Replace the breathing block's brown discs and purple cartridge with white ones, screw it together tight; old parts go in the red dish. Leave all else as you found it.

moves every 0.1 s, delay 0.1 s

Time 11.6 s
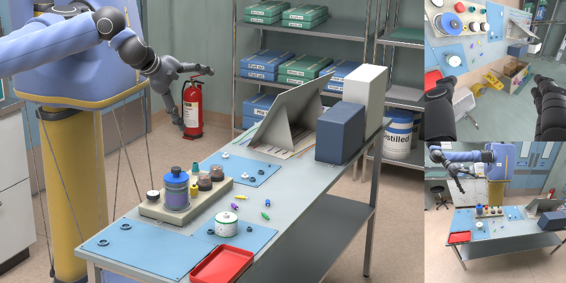C523 R489665718558566548539426555152t500408677i515590678m485590678e337641703

R515491534502495505500e527491494
R514490533502495505500e527489495
R513491532501496505500e526488497
R512490532501496505500e524486497
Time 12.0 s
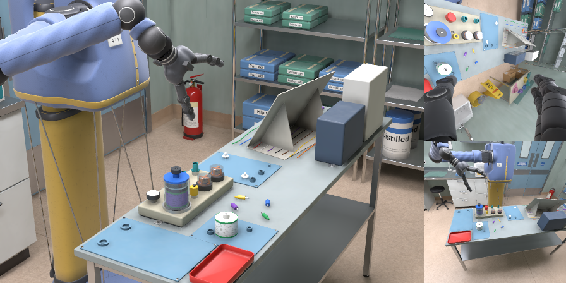C523 R495662732549568554541427555152t500408677i515590678m485590678e348637701

R510490531500496505500e524486498
R509489530500496505500e524484499
R508489529499497506500e523483499
R507489528499497506500e522481500
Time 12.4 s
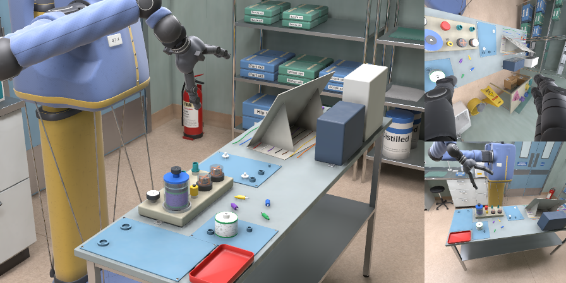C523 R499659744541572556543430557152t500408677i515590678m485590678e358630700

R505490527498497506500e521480501
R504490526498498506500e519479502
R503490524498498506500e519478503
R502490523497498505500e517477504
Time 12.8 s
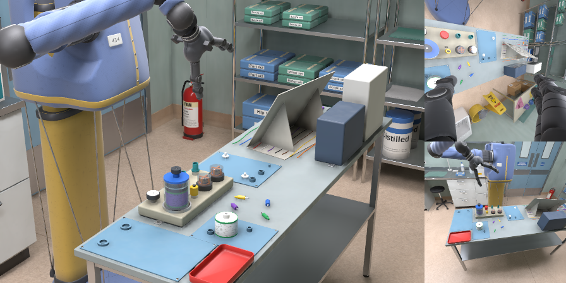C523 R502655755533576556547435560152t500408677i515590678m485590678e368621701

R502490522497498505500e517478504
R501491521497499506500e516477505
R500492520496499506500e517476506
R500493519496499505500e514478506
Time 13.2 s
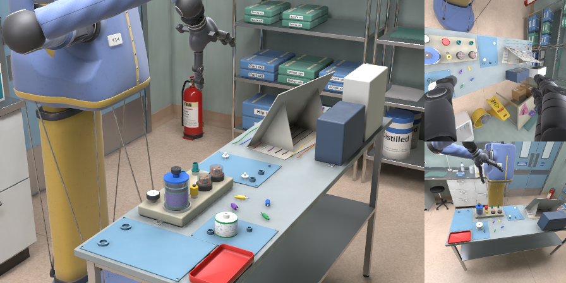C523 R503652763526581553550442564152t500408677i515590678m485590678e375611703

R501494518495499505500e514476507
R501497517495499505500e514476508
R502499516494498504500e513476508
R502502515494498503500e513476509
